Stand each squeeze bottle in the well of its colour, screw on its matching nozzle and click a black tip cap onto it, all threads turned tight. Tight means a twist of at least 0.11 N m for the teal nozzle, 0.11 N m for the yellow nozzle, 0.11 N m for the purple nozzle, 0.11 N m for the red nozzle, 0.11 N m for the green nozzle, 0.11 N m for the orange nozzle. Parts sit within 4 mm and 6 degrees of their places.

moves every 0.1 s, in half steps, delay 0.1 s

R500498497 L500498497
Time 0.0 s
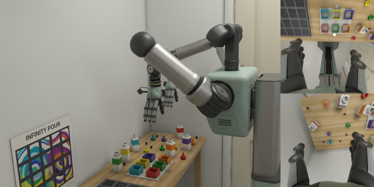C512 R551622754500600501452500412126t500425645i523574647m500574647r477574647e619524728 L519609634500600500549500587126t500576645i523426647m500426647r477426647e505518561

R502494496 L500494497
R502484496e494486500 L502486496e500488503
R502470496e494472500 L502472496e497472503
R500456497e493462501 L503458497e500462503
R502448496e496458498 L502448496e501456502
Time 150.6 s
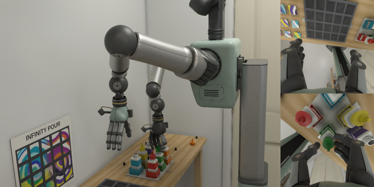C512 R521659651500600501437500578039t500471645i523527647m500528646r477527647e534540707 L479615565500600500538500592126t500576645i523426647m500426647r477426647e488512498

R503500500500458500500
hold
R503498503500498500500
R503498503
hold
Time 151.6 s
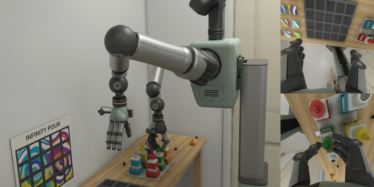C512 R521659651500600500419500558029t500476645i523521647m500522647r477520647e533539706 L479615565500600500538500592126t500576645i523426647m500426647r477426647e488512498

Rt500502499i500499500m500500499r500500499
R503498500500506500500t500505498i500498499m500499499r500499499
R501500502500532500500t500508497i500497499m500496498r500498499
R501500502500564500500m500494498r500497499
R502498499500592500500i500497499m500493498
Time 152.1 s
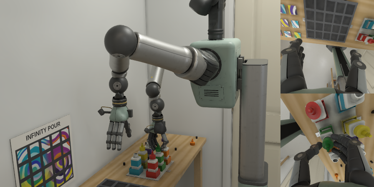C512 R521659651500600500435500576028t500479644i523517646m500524647r477518646e534541707 L479615565500600500538500592126t500576645i523426647m500426647r477426647e488512498

R502498499500608500500t500506498m500492498
R500500500502614499500r500498500
R498500501502616499500
R500498500501618502500
R501498502501616502500m500491498e512520511
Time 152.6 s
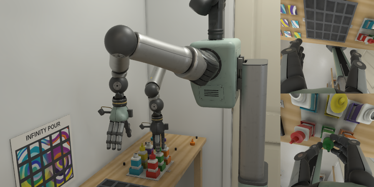C512 R520659651500600500533500594027t500479644i523516645m500524647r477516645e538548711 L479615565500600500538500592126t500576645i523426647m500426647r477426647e488512498

R501500502500618500500
R501500502500618500500
R503500503502618499500e510522505
R503500503502616499500
R501498502500616500500
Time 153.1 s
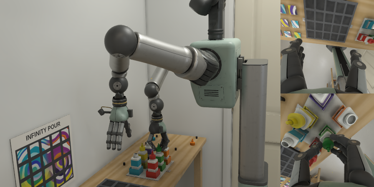C512 R520659651500600500599500513027t500479644i523516645m500524647r477515645e541554713 L479615565500600500538500592126t500576645i523426647m500426647r477426647e488512498

R503498503500616500500e511520504
R504500502502616499500
R504500502502618499500
R503498500501616502500e499498498
R504498502501616502500e496490498
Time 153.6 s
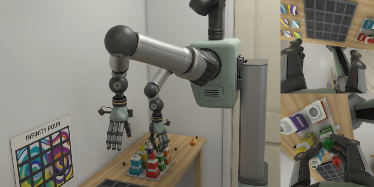C512 R520659652500600500558500418027t500479644i523516645m500524647r477515645e543558714 L479615565500600500538500592126t500576645i523426647m500426647r477426647e488512498

R504498502502618499500
R506500500499614498500e505506503
R504500502500616500500e496490498
R504498502502618499500
R504498499502616499500e503510500
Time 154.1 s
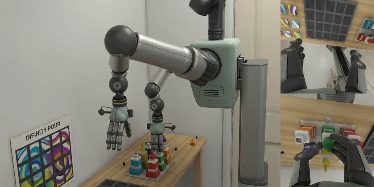C512 R520659652500600500454500411027t500479644i523516645m500524647r477515645e543558714 L479615565500600500538500592126t500576645i523426647m500426647r477426647e488512498

R504500499500618500500e499498498
R504500499501616502500
R502498499502612499500e502510499
R502498499502596499500
R502500499500576500500
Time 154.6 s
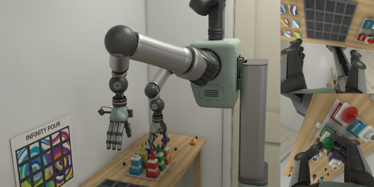C512 R521659652500600500400500494027t500479644i523516645m500524647r477515645e544560714 L479615565500600500538500592126t500576645i523426647m500426647r477426647e488512498

R504500499500544500500
hold
hold
hold
hold
R503498500500502500500t500504499m500493498
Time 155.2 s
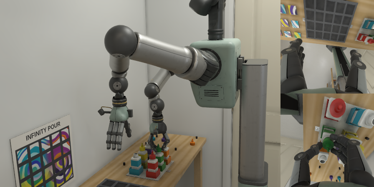C512 R521659651500600500401500513027t500479644i523516645m500524647r477515645e544561714 L479615565500600500538500592126t500576645i523426647m500426647r477426647e488512498

R503498500500498500500t500501500m500498500
R501498502498468501500t500499500m500501500e496488498
R501498502498434501500i500501500r500501500
R503498503500408500500t500499500i500502500m500501500r500502500
R503498503500394500500t500499500m500501500
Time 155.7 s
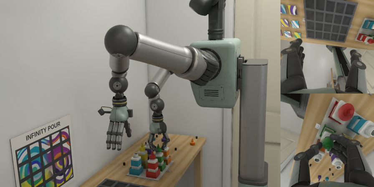C512 R521659652500600500404500471030t500478645i523516645m500526647r477516645e543559714 L479615565500600500538500592126t500576645i523426647m500426647r477426647e488512498

R501498502498386501500t500497500i500504500m500503500r500504500e490476498
R501500502498384501500t500494500i500508501m500505500r500509501
R501500502500384500500i500509501r500509501
R501498502500384500500m500502500
R500498503498384501500m500499500r500504501e489474494
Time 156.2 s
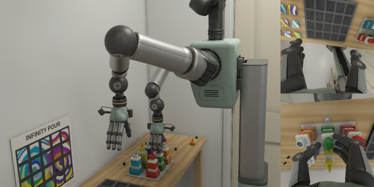C512 R520659652500600500480500402040t500473645i523525646m500530647r477525646e541554713 L479615565500600500538500592126t500576645i523426647m500426647r477426647e488512498

R501498502498382501500t500498500m500497499
R500498500500384500500i500502500
R499498498500384500500m500498500r500501500
R500498500498386501500e488476489
R502498499498384501500
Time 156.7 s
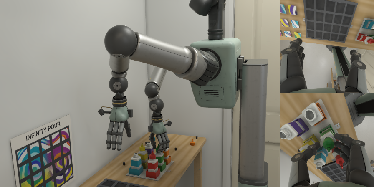C512 R520659652500600500578500437039t500471645i523528646m500528647r477527647e537547711 L479615565500600500538500592126t500576645i523426647m500426647r477426647e488512498

R502498499498384501500
R502498499500386500500e485476486
R503500497500386500500
R503500497498384501500e496496495 Le497500505
R504500499498382501500
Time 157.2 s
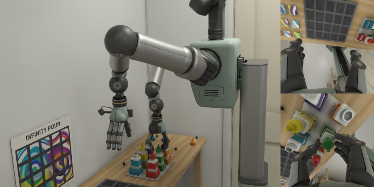C512 R520659651500600500592500540039t500471645i523528646m500527647r477527647e535542708 L479615565500600500538500592126t500576645i523426647m500426647r477426647e488512498

R504498499498386501500e499500498 Le498500501
R504498499500386500500e499502498
R506498500500386500500e500502500 Le498498504
R503498500498386501500e503504503 Le498498504
R504500502498384501500
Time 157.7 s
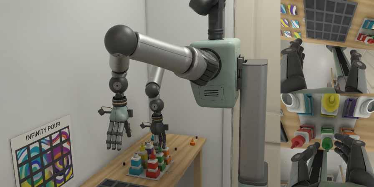C512 R520659651500600500508500600039t500471645i523528646m500527647r477527647e535542708 L479615565500600500538500592126t500576645i523426647m500426647r477426647e488511498

R506500500498384501500
R504498499500388500500
R504498502500402500500
R504498502500426500500
R501498502498460501500
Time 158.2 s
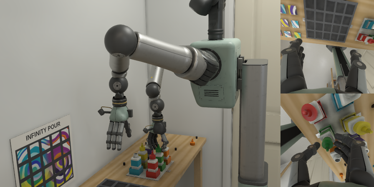C512 R521659651500600500424500565039t500471645i523528646m500527647r477527647e532538705 L479615565500600500538500592126t500576645i523426647m500426647r477426647e488511498

R501498502498486501500
R503500503500498500500
hold
Rt500501500i500499500m500498500r500498500
Rt500505500i500496500m500494500r500495500
R503500497t500508500i500492500m500491500r500491500
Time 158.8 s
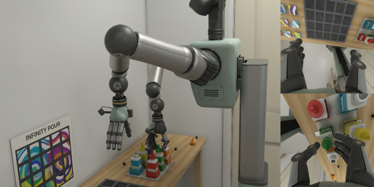C512 R520659651500600500420500560038t500471645i523527646m500527647r477527647e532538705 L479615565500600500538500592126t500576645i523426647m500426647r477426647e488511498

Rt500510500i500490500m500494500r500495500
Rt500504501i500496501m500494500r500495500
Rt500498500i500496500m500499499r500496500
R503498500500506500500t500502499i500501500m500496499r500499500
R503500500500532500500t500506498i500499499m500495498r500498499
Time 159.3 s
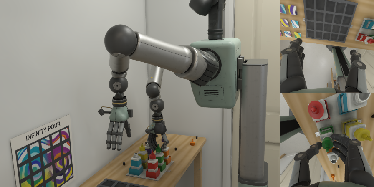C512 R520659651500600500420500560029t500475645i523519647m500522647r477519647e532538705 L479615565500600500538500592126t500576645i523426647m500426647r477426647e488511498

R503500500500564500500t500511497i500498499m500494499r500498499
R500498500500592500500i500497499m500494498r500497499
R500498500500606500500m500492498
R500500500500614500500i500498499m500490497r500498499e509522508
R500500500502616499500i500498500m500489497
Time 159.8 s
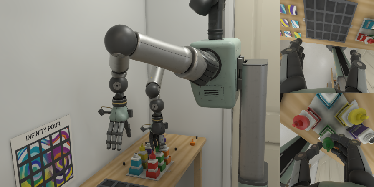C512 R520659651500600500482500598027t500479644i523517646m500524648r477516646e535543708 L479615565500600500538500592126t500576645i523426647m500426647r477426647e488511498

R501498502502618499500
R500500500501616502500
R501500502501614502500
R503500503500614500500e511518509
R500498503500618500500
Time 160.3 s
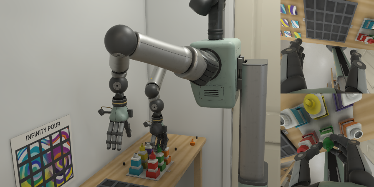C512 R520659651500600500579500562027t500479644i523515646m500524648r477515645e538550711 L479615565500600500538500592126t500576645i523426647m500426647r477426647e488511498

R501498502502618499500
R503500503502614499500
R503500503500616500500
R503500500500616500500e511518506
R504498502500614500500
